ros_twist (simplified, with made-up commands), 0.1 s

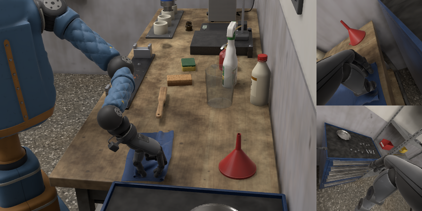R 431 -100 401, 0 0 -100, 100 0 0, 96, tips 17 -13 122, 29 106 123, 6 107 125, -18 107 121. L 581 279 18, -1 -1 -100, -47 -89 2, 20, tips 17 -29 123, 25 -65 124, 6 -66 124, -13 -40 67. Camera 1445 -249 781, -74 49 -47, 57 82 -5

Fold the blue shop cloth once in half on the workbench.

right_twist: {linear: {x: 0.000, y: 0.000, z: 0.000}, angular: {x: 0.00, y: 0.00, z: 0.00}}
right_gripper: {position: 0.096}
right_thumb: {thumb_x: 0.000, thumb_y: 0.000, thumb_z: 0.000}
right_index: {index_x: 0.000, index_y: 0.000, index_z: 0.000}
right_middle: {middle_x: 0.000, middle_y: 0.000, middle_z: 0.000}
right_ring: {ring_x: 0.000, ring_y: 0.000, ring_z: 0.000}
left_twist: {linear: {x: -0.002, y: -0.007, z: -0.002}, angular: {x: 0.00, y: 0.00, z: 0.00}}
left_gripper: {position: 0.031}
left_thumb: {thumb_x: 0.000, thumb_y: 0.021, thumb_z: -0.002}
left_index: {index_x: 0.002, index_y: -0.016, index_z: -0.001}
left_middle: {middle_x: 0.000, middle_y: -0.013, middle_z: 0.000}
left_ring: {ring_x: 0.000, ring_y: 0.000, ring_z: 0.000}
